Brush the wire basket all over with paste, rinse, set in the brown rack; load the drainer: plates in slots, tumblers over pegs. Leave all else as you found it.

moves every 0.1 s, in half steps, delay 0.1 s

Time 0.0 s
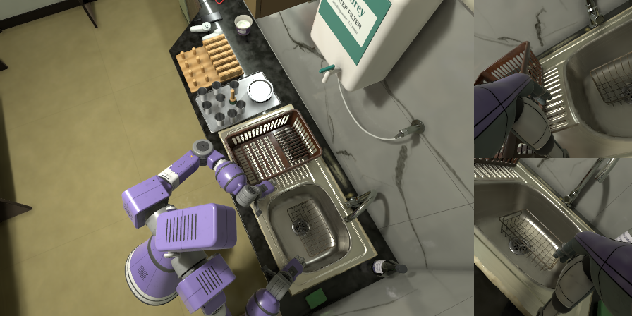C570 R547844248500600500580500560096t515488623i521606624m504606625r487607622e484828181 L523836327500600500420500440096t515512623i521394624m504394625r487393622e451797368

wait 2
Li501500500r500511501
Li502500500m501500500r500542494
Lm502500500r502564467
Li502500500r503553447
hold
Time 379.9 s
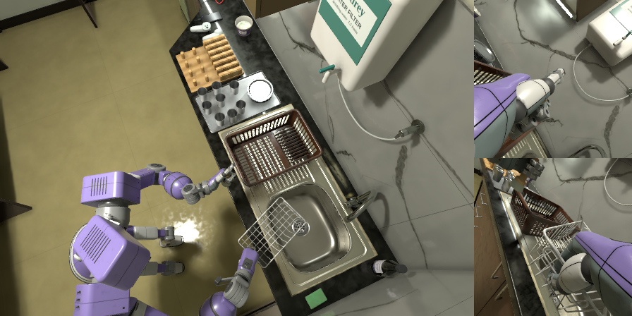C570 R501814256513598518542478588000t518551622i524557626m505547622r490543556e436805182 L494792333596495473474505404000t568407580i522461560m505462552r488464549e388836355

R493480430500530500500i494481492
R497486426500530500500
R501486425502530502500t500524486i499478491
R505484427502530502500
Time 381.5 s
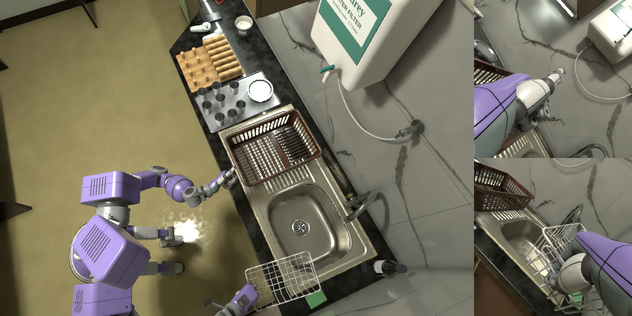C570 R501807227517598513575478562000t520550622i518558627m506545621r490543556e424801166 L497794328597499478478504403000t568407580i522461560m505462552r488464549e395838346

L544546416501484508500
L540560418500490498500e533502438
L536576433501500490500e518496480
L536586449501510488500e504498498
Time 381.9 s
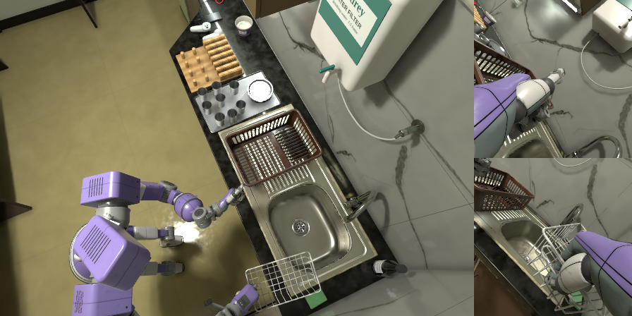C570 R501807227517598513575478562000t520550622i518558627m506545621r490543556e424801166 L506805311599502487487503401000t568407580i522461560m505462552r488464549e403839332

R500498502502500498500 L538594463501520490500e495500509
R500498500 L537592473499526494500e491502507
L530590482500526498500e491504507
L521578491500520500500e495502507
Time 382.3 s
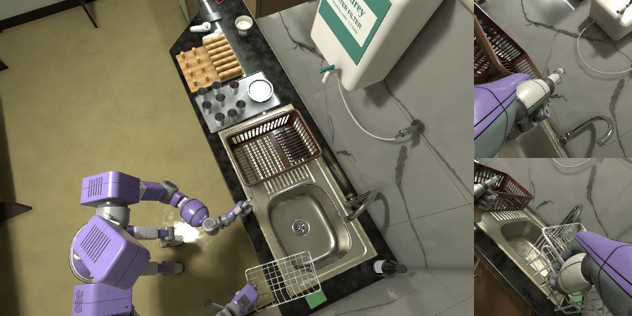C570 R501807227518598513575478562000t520550622i518558627m506545621r490543556e424801166 L514825303596495473473505404000t568407580i522461560m505462552r488464549e402839333

L512560497e499500504
L504540500
L500524500
L498514500
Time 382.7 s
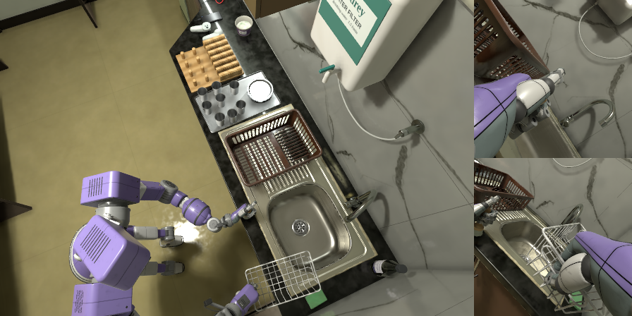C570 R501807227518598513575478562000t520550622i518558627m506545621r490543556e424801166 L516836302594494467467505406000t568407580i522461560m505462552r488464549e402839333

hold
L500512502
hold
hold
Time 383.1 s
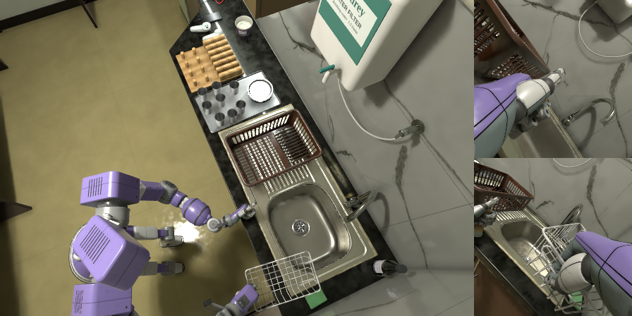C570 R501807227518598513575478562000t520550622i518558627m506545621r490543556e424801166 L516836301594496467467506406000t568407579i522461560m505462552r488464549e402839333

L498508500t498499500i500498496m500497497r499498497
L498504500i500498508m500499512r500501511
L500502500500500498500i500486531m500490537r500493535
L500500500t499499501i501465543m499463556r499469552
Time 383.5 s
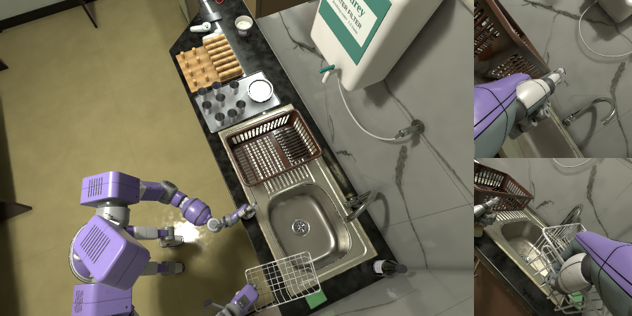C570 R501807227518598513575478562000t520550622i518558627m506545621r490543556e424801166 L516836301594496467467506406000t568407579i522461564m505463557r488465554e402840333

L500498500500500498500t497498500i501461535m499449547r499457545
Li501468517m499461524r499466524
Li500486504m500482506r499484507
Lm500496501r499493501
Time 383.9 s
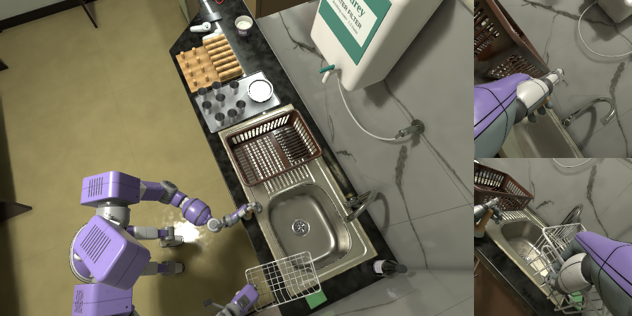C570 R501807227518598513575478562000t520550622i518558627m506545621r490543556e424801166 L516836301594495467467506406000t565405580i523421605m504417611r487427605e402840333

hold
hold
hold
hold
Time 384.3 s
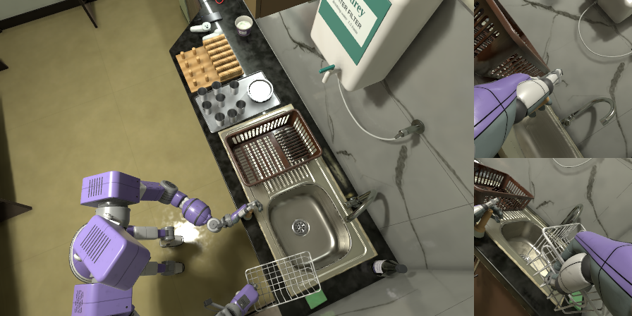C570 R501807227518598513575478562000t520550622i518558627m506545621r490543556e424801166 L516836301594495467467506406000t565404579i523420605m504416611r487422605e402840333

hold
hold
L500500502
L500500504
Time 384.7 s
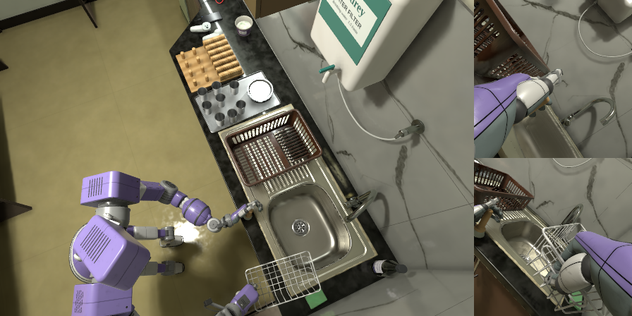C570 R501807227518598513575478562000t520550622i518558627m506545621r490543556e424801166 L516836301594495467467506406000t565404579i523420605m504416611r487422605e402840333

L499500512
L498498520
L496492531
L494482537
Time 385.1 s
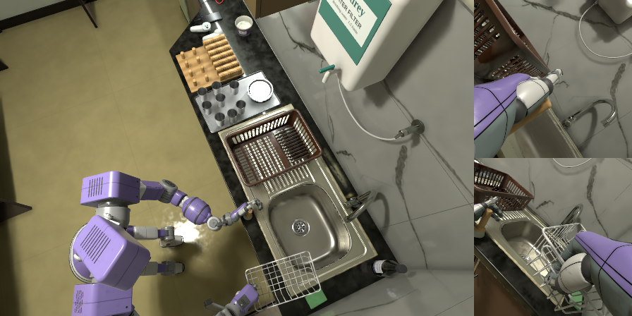C570 R501807227518598513575478562000t520550622i518558627m506545621r490543556e424801166 L516836304594495467467506406000t565404579i523420605m504416611r487422605e400839336

L493468539
L491452539
L491432527e498486536
R500498500500500498500 L496418517e510484531
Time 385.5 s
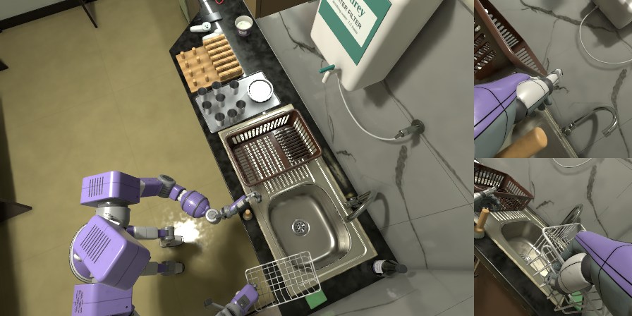C570 R501807227518598513575478562000t520550622i518558627m506545621r490543556e424801166 L514828313594495467467506406000t565404579i523420605m504416611r487422605e399838343

L499426506
L500448502
L500470500500500500500
hold
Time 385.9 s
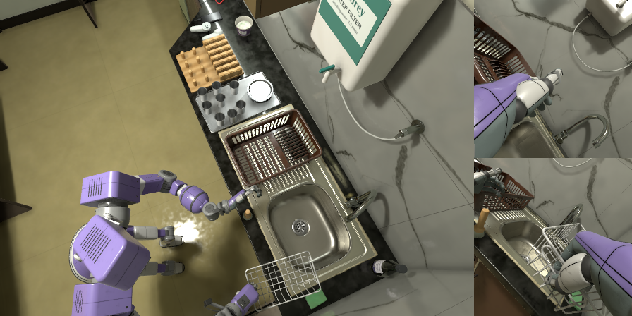C570 R501807227518598513575478562000t520550622i518558627m506545621r490543556e424801166 L514814314594496467467506406000t565404579i523420605m504416611r487422605e401836346

hold
hold
Lt502502502i500499502
Lt511522515i500494511m501497503r500504499
Lt506553533i500483518m501494506r501520491
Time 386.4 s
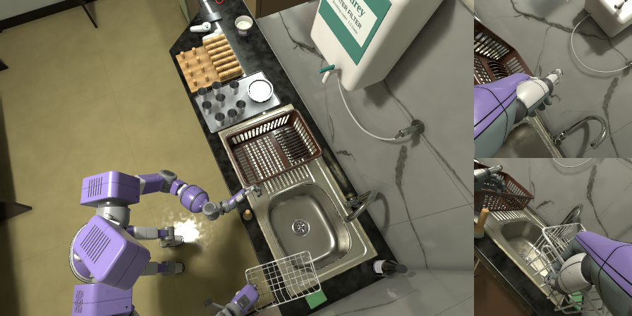C570 R501807227518598513575478562000t520550622i518558627m506545621r490543556e424801166 L514813314594496466467506406000t566406581i523419606m504416611r487422605e401836346

Lt478581542i501478516m501483512r502533476
Lt444588530m501483511r503532466
Lt450561514i500495502m501488506r502519471
Lt468531500i500498500m501494502
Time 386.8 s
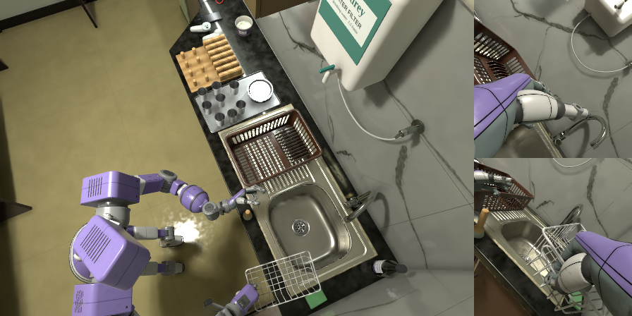C570 R501807227518598513575478562000t520550622i518558627m506545621r490543556e424801166 L514813314594496466467506406080t540492626i524396624m506398624r489456578e401836346

Rt500524485i502479491 Lt489512497r501502493
Rt500523485i502480492m498493496 Lt492505498
Rt500524485i501479491 L500498500502502498500t494495500i500507501m500506500
Rt499523485i500480492m497492496 L502490502503506496500t496487501i500513501m500512500
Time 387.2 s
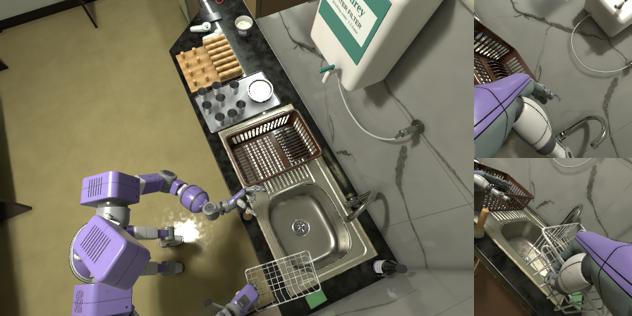C570 R501807227518598513575478562000t521549622i520557627m507546622r490543556e424801166 L514813314594495466467506406096t518512623i524394624m506394625r490460566e401836346

Rt499525486i500480491m498494496 L504480501509512491500t499484501i500514500m500512500
L506466501514518482500t500487500i500511500m500512500
L506460501517524478500t500488500i500512500m500512500
L506460501520526479500t500487500i500513500m500512500
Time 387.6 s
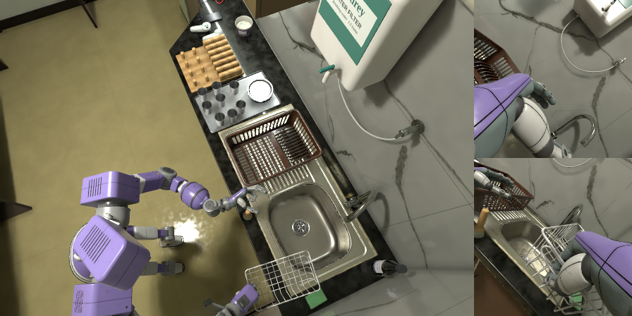C570 R501807227518598513575478562000t520549622i518557626m506545621r490543556e424801166 L515808314589489456458517411070t515495624i523411625m506409625r490460566e401833352

L506460501520526481500t500492500i500512500m500512500
L508462499522528481500t500495500i500505500m500506500
L506468499524528485500t500497500i500503500m500505500
L506472499525526489500m500504500
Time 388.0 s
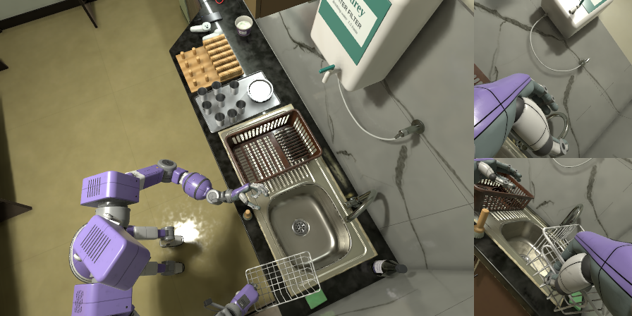C570 R501807227518598513575478562000t520549622i518557626m506545621r490543556e424801166 L516799313576486437445537425048t515485624i523423625m506421625r490460566e403827359

L504476498527526493500t499500500m500501500
L501484494530526496500t500492499i500506499m500504499r500499498e513458541
L501490494530524498500t499500500i501500500m500501500r500499500e516444548
L501496494532522502500t501493499i500503499m500504499r500500499e516434550
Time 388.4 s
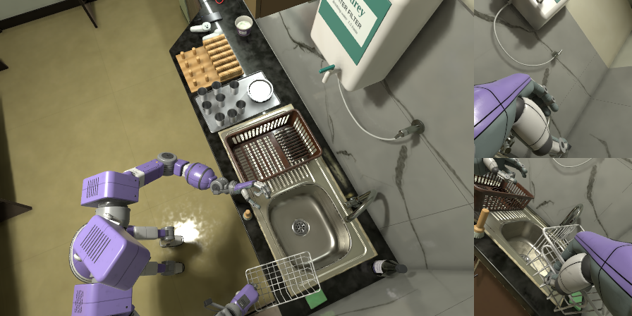C570 R501807227518598513575478562000t520549622i518557626m506545621r490543556e424801166 L516796311562498422435554447040t515481624i523427625m506425625r490460565e406818368

L497500492533518508500t500502501i500497501m500499501r500500501
L495508491534516512500t500501500
L495512491534514514500r500500501
L493518493532510516500
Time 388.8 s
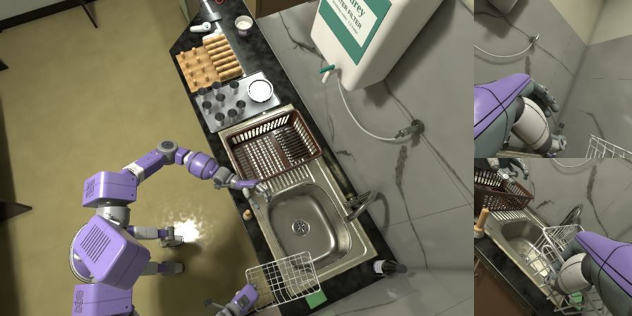C570 R501807227518598513575478562000t520549622i518557626m506545621r490543556e424801166 L516797309551522417426560470041t515481624i524424626m506425625r490459566e408804376

L491522489533506520500t500501500
L490524487533502522500
L488528487531500522500
L489530489531496524500
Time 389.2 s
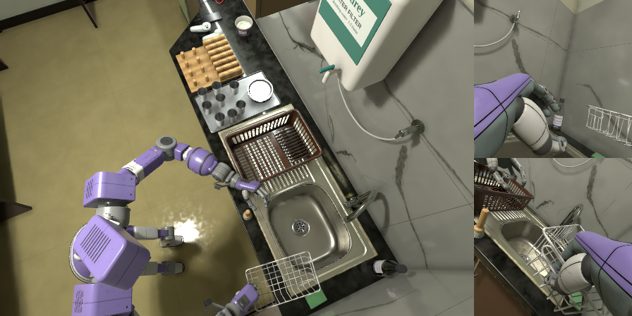C570 R501807227518598513575478562000t520549622i518557626m506545621r490543556e424801166 L513803307542548423416553487042t515482624i524424626m506425626r490460566e408807375

L489528491531494524500
L489530493529492525500
L489530493527488525500
L487530494527486527500
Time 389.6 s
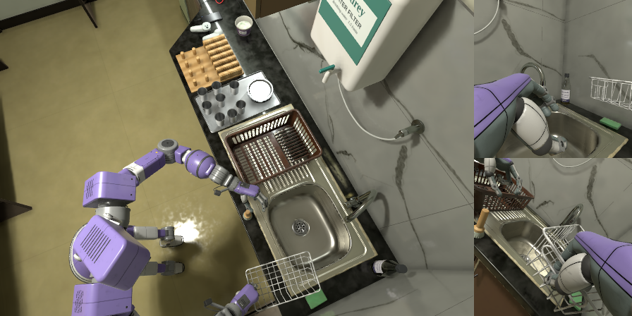C570 R501807227518598513575478562000t520549622i518557626m506545621r490543556e424801166 L511811306535571439408539493042t515482624i524424626m506425626r490460566e411807373

L487528494527484525500
L487526496525482525500
L487524496525480525500
L488522499525480523500
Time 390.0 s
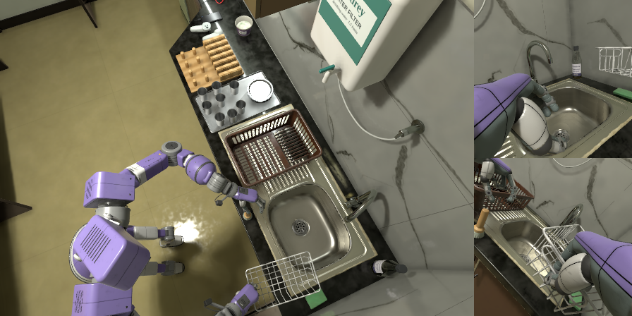C570 R501807227518598513575478562000t520549622i518557626m506545621r490543556e424801166 L508817306527587458404524487042t515482624i524424626m506425626r490460566e417806369

L488520499523478523500
L488518499523476523500
L488516501523476523500
L488514503521476522500
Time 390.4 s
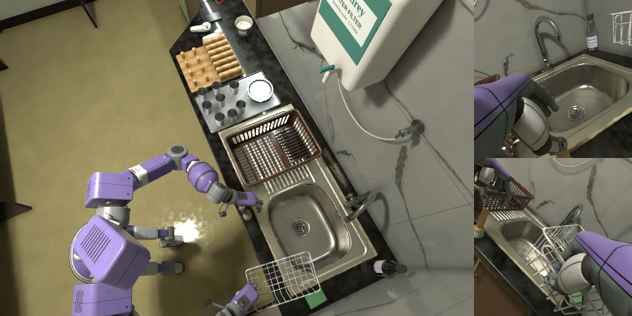C570 R501807227518598513575478562000t520549622i518557626m506545621r490543556e424801166 L505822306517596478404511473042t515482624i524424626m506425626r490460566e425804362

L488510503521474520500
L491506505521472520500
L491504505518472518500e534480464
L492504503514480512500
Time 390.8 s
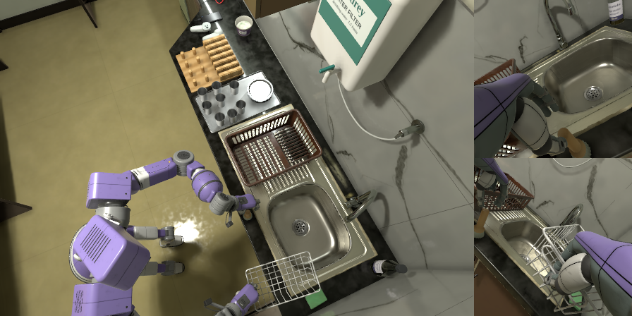C570 R501807227518598513575478562000t520549622i518557626m506545621r490543556e424801166 L502824308505600494411502455042t515482624i524424626m506425626r490460566e432801354

L494502503509488509500
hold
hold
L500500500500500500500
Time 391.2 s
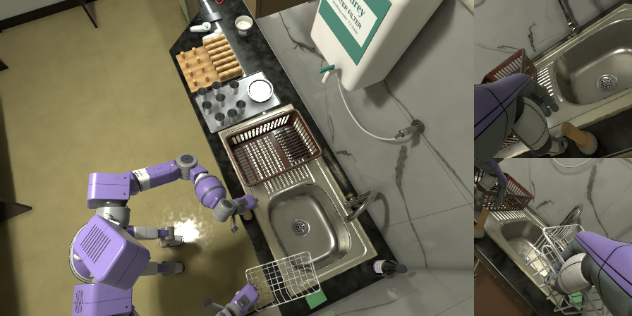C570 R501807227518598513575478562000t520549622i518557626m506545621r490543556e424801166 L501825309500600500414500448042t515482624i524424626m506425626r490460566e434799352

hold
L500504498t500496500i500505500m500504500
L500516496t500495499i500504499m500503499
L499532492t500499500i500502500m500501500
L499554492t501500500i500502500m500501500
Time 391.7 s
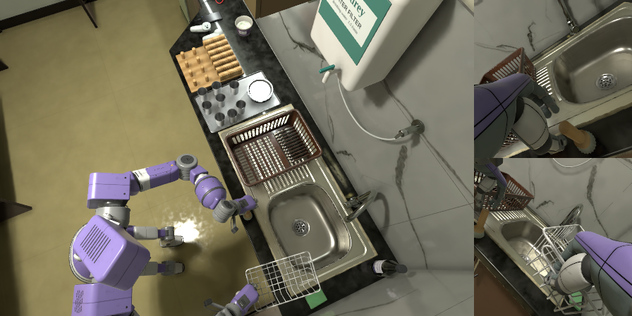C570 R501807227518598513575478562000t520549622i518557626m506545621r490543556e424801166 L501828308500600500414500448035t515478624i524428625m506427625r490460566e433801351

L499572492t501489498i499507499m500506499r500500498
L500578496t500498500i500502500m500503500r500501500
L498570498t500493499i500504499m500504499r500500499e484524500
L498548500t499504501i501497500m500499500r500500501e490514503
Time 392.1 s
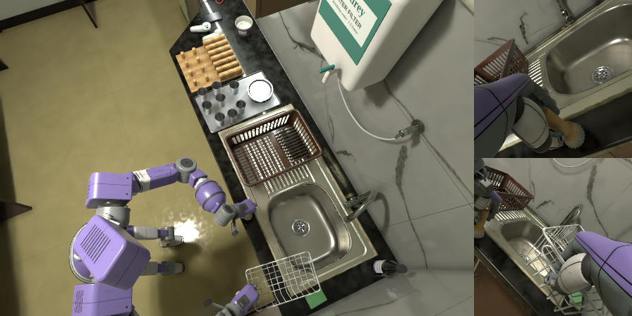C570 R501807227518598513575478562000t520549622i518557626m506545621r490543556e424801166 L501843307500600500414500448028t515474623i523432625m506431625r490460566e430808350

L500528502m500499500
L500512500
L500502500
hold
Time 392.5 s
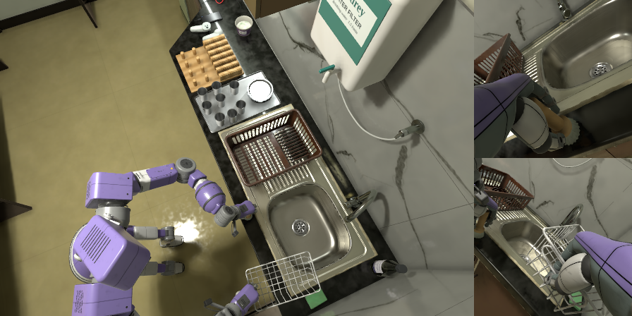C570 R501807227518598513575478562000t520549622i518557626m506545621r490543556e424801166 L501847307500600500414500448032t515476624i524430625m506430625r490460566e429809351

hold
Lt500496500i500503500m500503500
Lt500491500i500508500m500509500
Lt500490500i500511500m500510500
Lt501495499i499502500m500502500
Lt501490497i499503499m500503498r500500498
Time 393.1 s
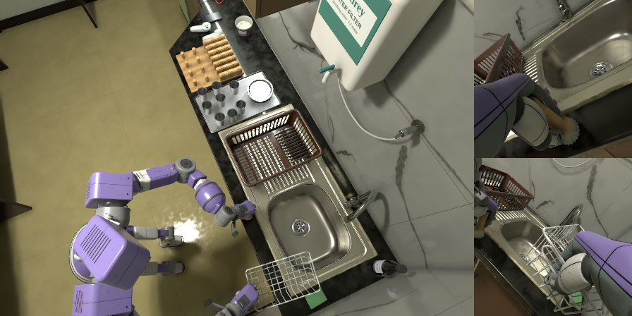C570 R501807227518598513575478562000t520549622i518557626m506545621r490543556e424801166 L501847307500600500414500448017t515470624i524437625m506437625r490460566e429809351

Lt501489497i499503499m500503498r500500497
Lt501488497i499507498m500507498
Li499508498r500500497
Lt501488497i499508498m499508498r500500497
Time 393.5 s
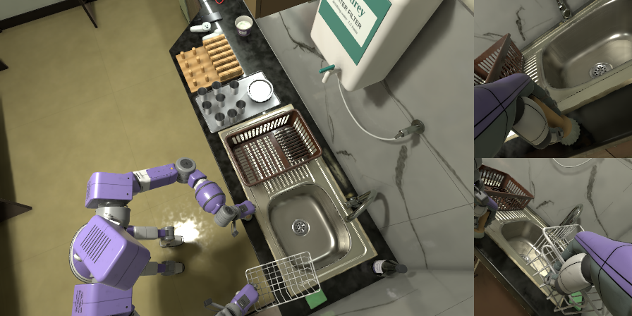C570 R501807227518598513575478562000t520549622i518557626m506545621r490543556e424801166 L501847307500600500414500448015t515467624i524436625m507437625r490460563e429809351

L500498500t501486496i499508498m499508497
L500488500t501484495r500499498
L500466500t501483494i498510497m500508497
L500442500t501482494i498511497r500499498
